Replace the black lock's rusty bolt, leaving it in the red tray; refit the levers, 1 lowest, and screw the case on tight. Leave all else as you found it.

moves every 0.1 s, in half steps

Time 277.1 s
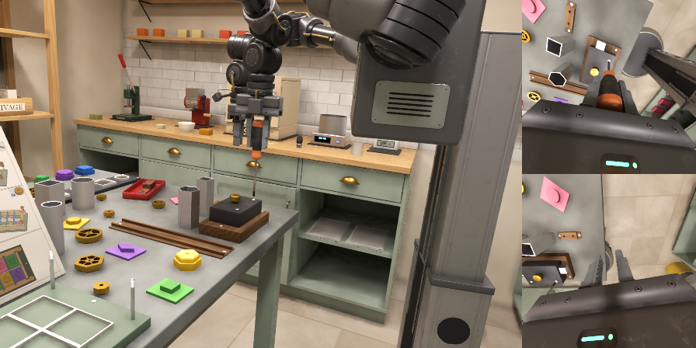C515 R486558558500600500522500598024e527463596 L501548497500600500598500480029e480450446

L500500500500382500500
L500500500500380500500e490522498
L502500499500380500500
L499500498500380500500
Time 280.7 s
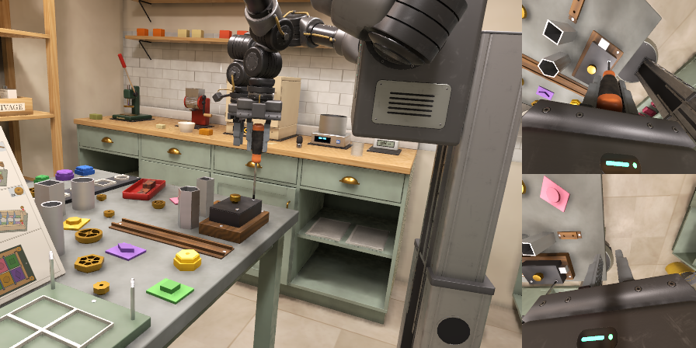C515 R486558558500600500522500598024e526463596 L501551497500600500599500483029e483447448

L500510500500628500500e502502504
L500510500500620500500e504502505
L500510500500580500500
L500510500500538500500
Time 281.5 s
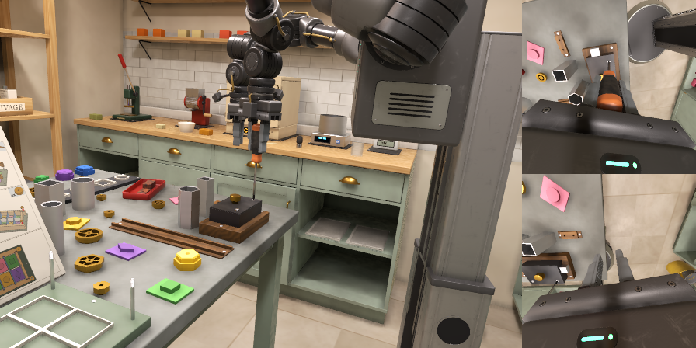C515 R486558558501600499524500597032e526463596 L501551497500600500569500427029e484446449

R493492479496520484500 L492482497502500499500
R493486466493530477500 L482466492502490499500
R492480454488538470500 L461456488500464500500
R491478446484542467500 L449470480500440500500
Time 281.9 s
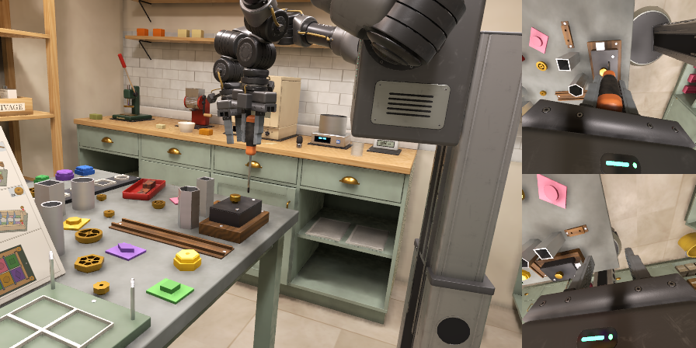C515 R485555551518598491545500589056e519463590 L496545495500600500580500440029e482443444

R488478444482546466500 L434480477500426500500
R483478444478546468500e472502475 L424484477500418500500
R483478444475546471500e482498482 L422486478500416500500
R483474444473546472500 L424484477501414502500
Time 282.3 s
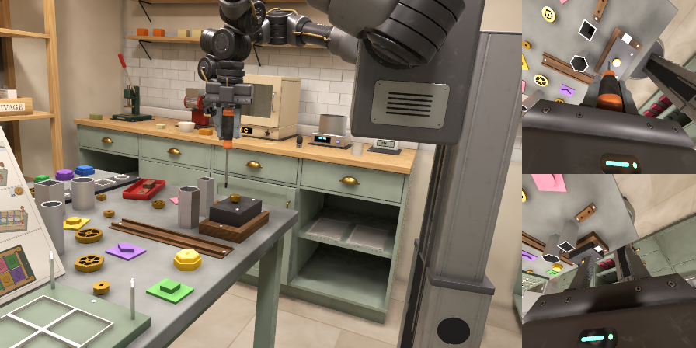C515 R481550539532589467572500570056e513464585 L481542491501600501600499494029e476444435

R483474442470546475500 L425484477499414503500
R483474442467546479500 L425484477499416503500
R479474444466546481500 L425484477500416500500
R477474445465546482500 L425484477500416500500
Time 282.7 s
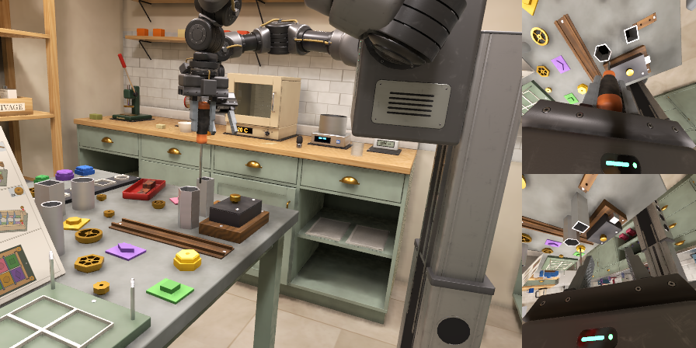C515 R477545527529573438590500543056e515472588 L465538486500600501585500553029e471446428

R475472443463546485500 L428484478501418502500
R475472443463546489500 L435486479499426503500
R473472444461546494500 L453488485498446501500
R472470447460548497500 L470492491500464500500
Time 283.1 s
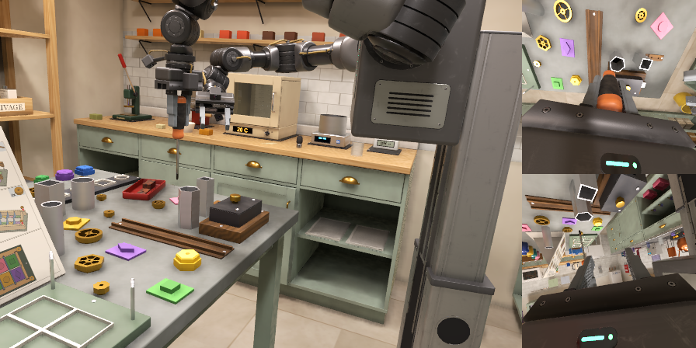C515 R471539515510552415599500511056e524487596 L453536482499600500551500586029e469449425

R470470449461548501500 L486496497501482502500
R470470449460548503500
R470468448459548506500
R469468450463546509500 L501500497500500500500
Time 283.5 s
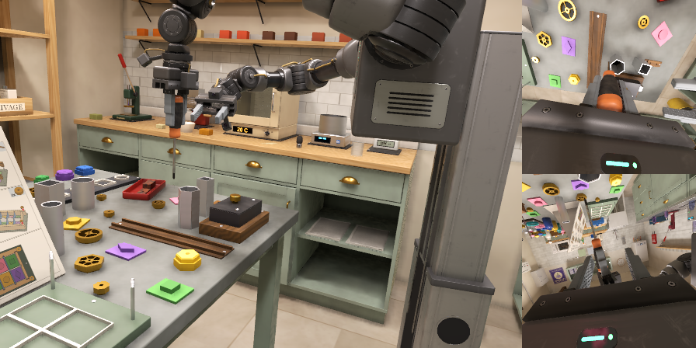C515 R465533505479527406598500478056e536504600 L452536482499600500547501588029e468449424

R467472451466542512500
R469476450470538512500
R470482448478528509500
R468490444487518505500
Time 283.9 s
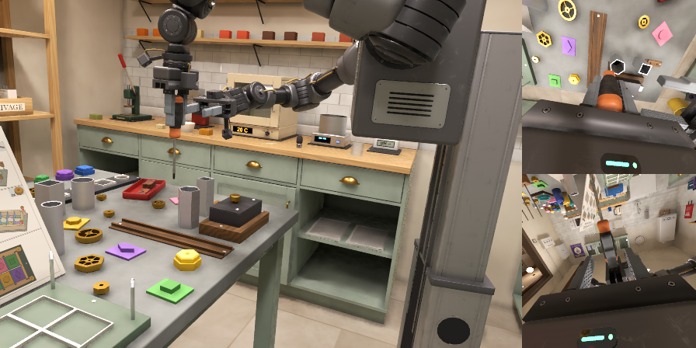C515 R459529495457508410590500457056e540517597 L452536481499600500546501589029e468449424

R468498438493510503500
R469502439
R473502444
R476502453e461506468
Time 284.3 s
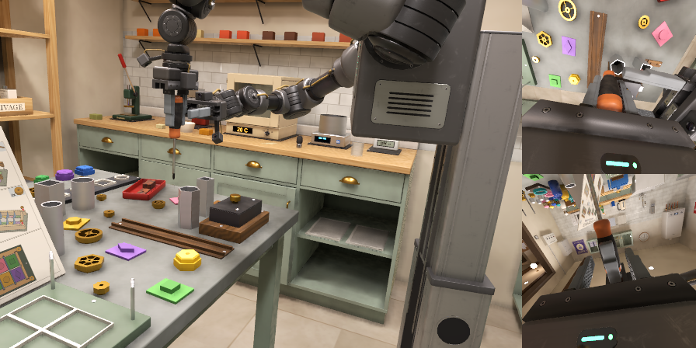C515 R452529483454505411589500454056e531523589 L452536481499600500546501589029e468449424

R484502467
R490500480
hold
hold
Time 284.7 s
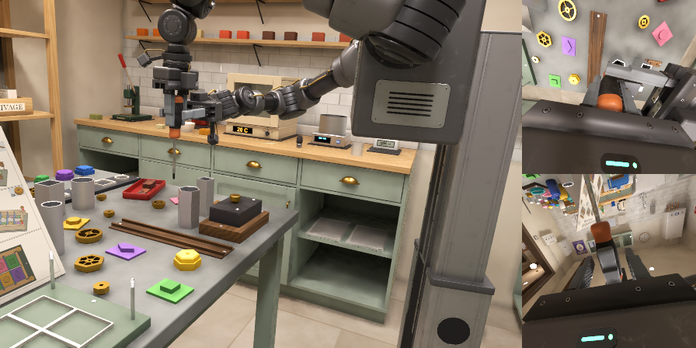C515 R450529479454505411589500454056e527524585 L452536481499600500546501589029e468449424

hold
R502500499501500502460
R500500500501500502460
R500500500500500500460
R500500500500500500460
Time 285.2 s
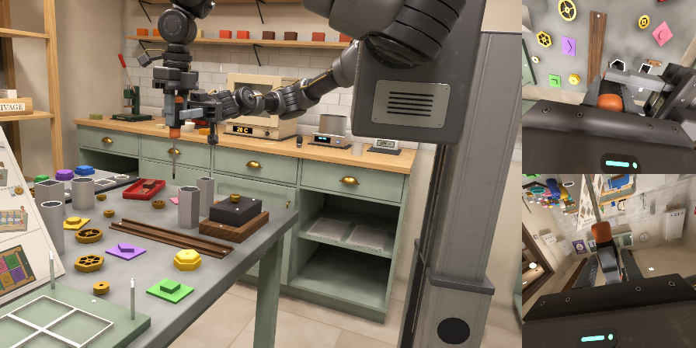C515 R450529479454505411589500454035e527524586 L452536481499600500546501589029e468449424

R502500499500500500465
hold
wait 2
L500498500500500500521
hold
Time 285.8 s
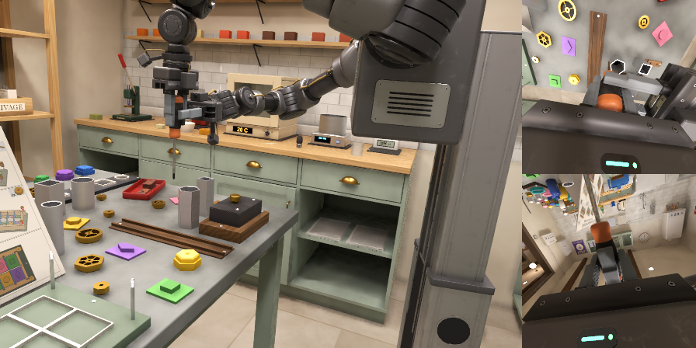C515 R450529479454505411589500454033e527524586 L452536481499600500547501589033e468449424

hold
hold
L502494499
L502480499
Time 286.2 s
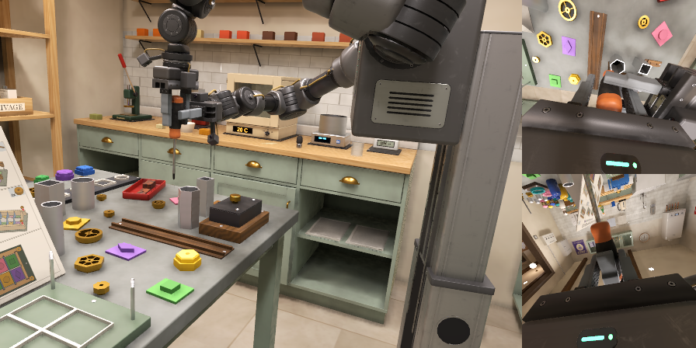C515 R450529479454505411589500454033e527524586 L452535481499600500547501589050e469449424

L500460500e518460501
L500440500500498500500e527442502
L501428487500494500500e526440489
R501500502502502499500 L503426466500488500500e517444467
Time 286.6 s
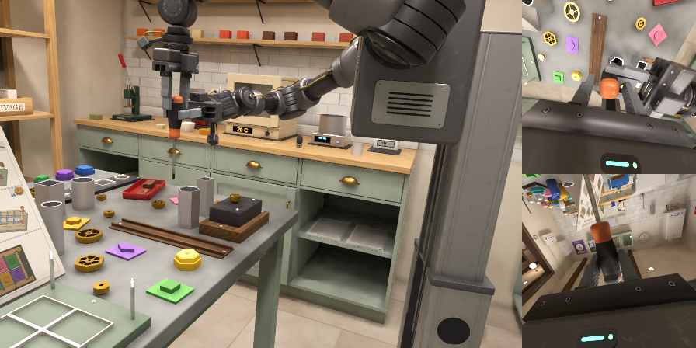C515 R450529479454505411589500454033e527524586 L452524481498600500545501589050e473439423

R498502512507508495500 L503436434500480500500e511442437
R497502529514520492500 L503454402500468500500e502452404
R496506554522536485500 L503472371499460498500e491472378
R494510574529550477500 L505482355499454498500e492486360
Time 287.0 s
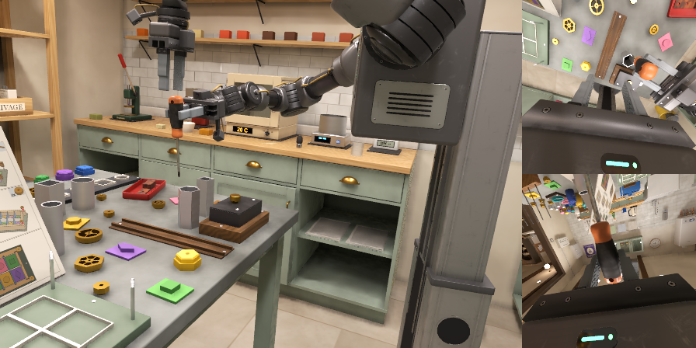C515 R450530485443517420581500442033e530521590 L452514463498600500526501597050e473430405

R494510591533558469500 L506488346499450498500e508478356
R499512598532560463500 L507490348499448498500e521482357
R502510599527560461500 L507490348499450498500e526492359
R501510597524560458500 L505492351499450498500e530506364
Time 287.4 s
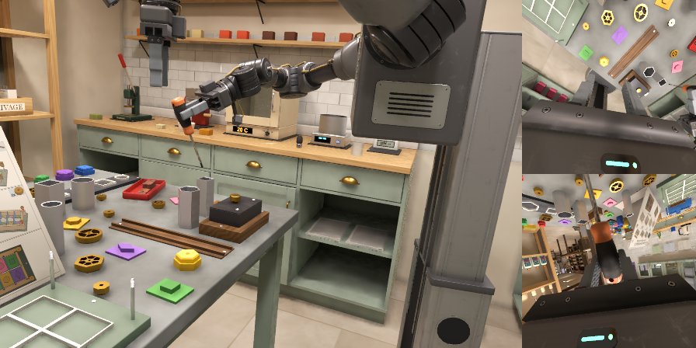C515 R450533505424547455550499414033e528505595 L454512431499600500490500599050e476427375

R501510597518560456500 L504492351500450500500e542504370
R503508601516562455500e426362457 L504492347500450500500e558498379
R508508603511564452500e442352453 L504490353499452498500e562502388
R514506602505564450500e461350453 L508490371499458498500e554514404
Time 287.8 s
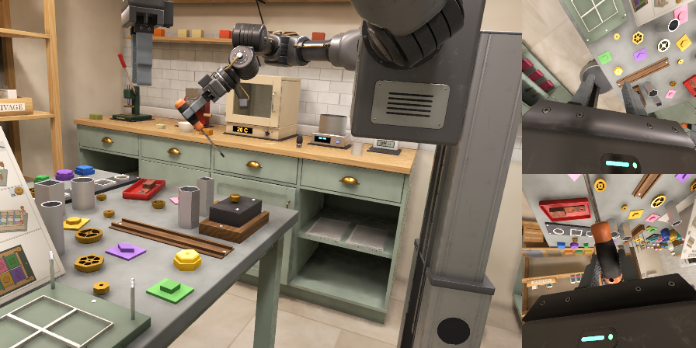C515 R450535525432573492510499401033e515478589 L455510400500600501456499590050e487428349

R517506603500564448500e481362458 L507492396499466498500e543518426
R517506599494564448500e493400466 L503496429498476501500
R514504598488564451500e494472485 L499496461498486501500
R515506593483562453500 L498498486
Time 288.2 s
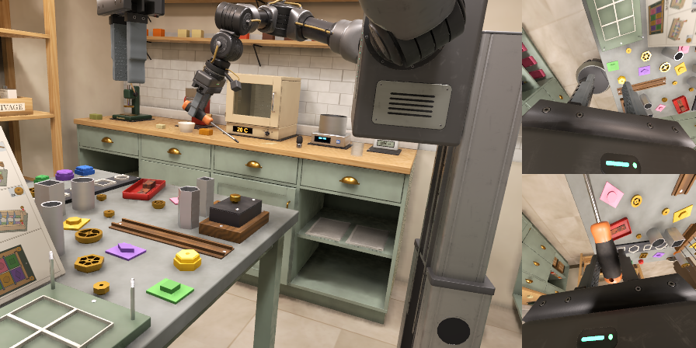C515 R453535545463592514465500406033e513460583 L456509384500600501440499580050e495431336

R516508591475562456500e502506504
R515504583473560461500e504486498
R514498566476552469500e503484497
R510496541483536481500e501490497
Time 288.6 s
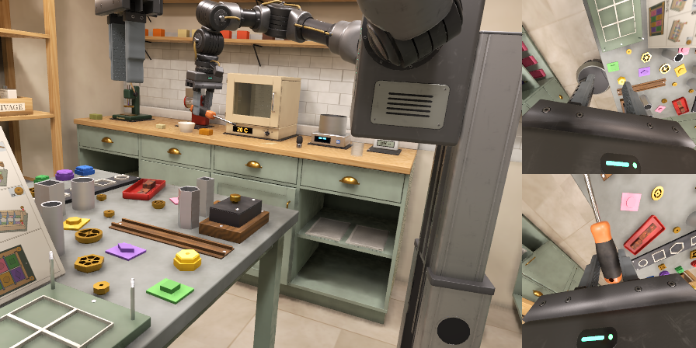C515 R456537562495600504429500429033e514459583 L455509384500600500439500580050e495431336

R507496521489520489500e503496501
R504500509494510496500
hold
hold
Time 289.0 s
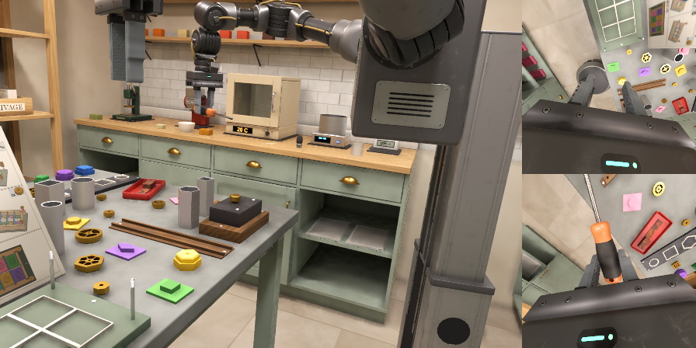C515 R457536565500600499423500437033e514459584 L455509383500600500439500580050e495431336

R500498500
hold
hold
hold
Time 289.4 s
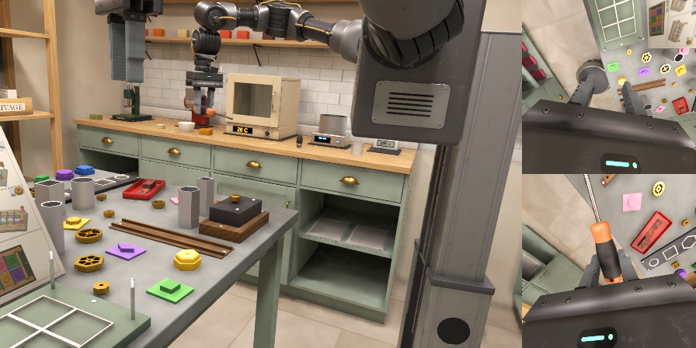C515 R457536565500600500423500436033e514459584 L455509383500600500439500580050e495431336

hold
R500498500
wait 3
B500500503
B500500513
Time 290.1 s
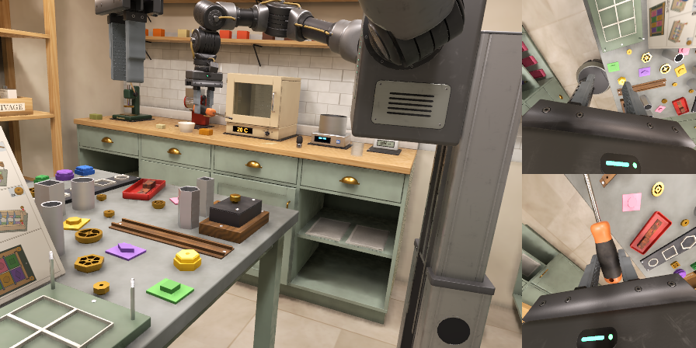C515 R456536564500600499423500436033e513459583 L456509383500600500439500579050e495431336

B500500528
R500498496 L500500496500498500500 B500500544
R499498492 B500500556
R498498490502498499500 B500500565
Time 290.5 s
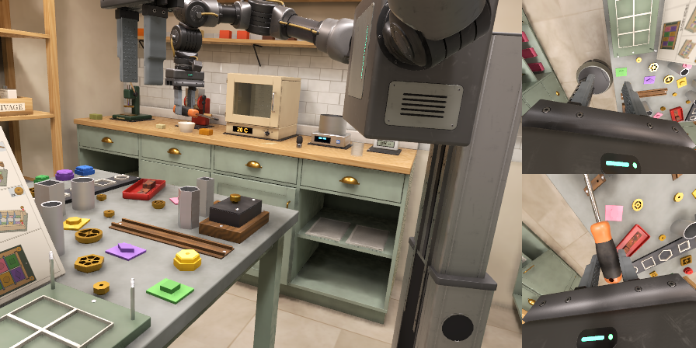C515 R442536546500600499433499426033e499459574 L467509366500600500428500570050e509431327

L502500495 B500500572
B500500572
B500500571
B500500565
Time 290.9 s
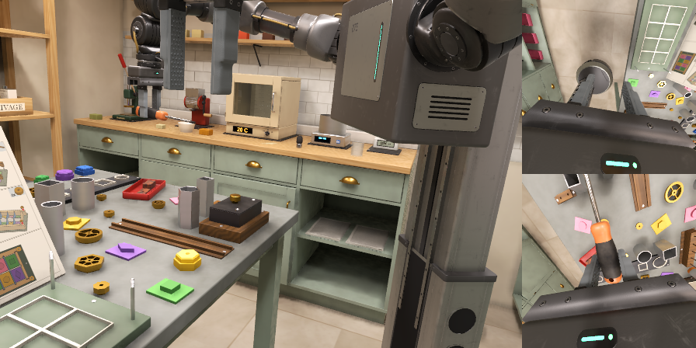C515 R426536513500600500451500413033e475459553 L488509343500600500415500553050e537431314

B500500555
R501498502 B500500542
L500500504 B500500528
R500500506 L498498505 B500500513
